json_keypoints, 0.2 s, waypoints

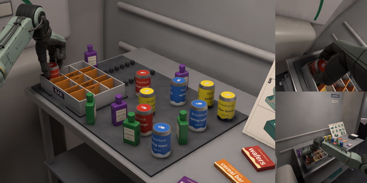R 560 74 950, -1 -1 -100, 98 17 -1, 45, tips 19 24 148, 31 89 150, 8 89 150, -13 51 67. Camera -464 -716 1556, 80 36 -49, 40 -91 -1
{"arm": {"points": [561.0, 75.4, 1069.6, 527.8, 68.0, 949.9, 592.2, 79.4, 949.2], "thumb": [19.3, 24.0, 148.4], "index": [31.2, 88.5, 149.6], "middle": [7.5, 88.6, 149.8], "ring": [-13.4, 51.3, 67.4]}}

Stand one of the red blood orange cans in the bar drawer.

{"arm": {"points": [560.4, 75.1, 1065.8, 527.0, 68.9, 945.9, 592.6, 80.1, 945.6], "thumb": [19.3, 23.1, 148.4], "index": [31.3, 89.4, 149.6], "middle": [7.5, 89.5, 149.7], "ring": [-13.4, 50.9, 67.6]}}
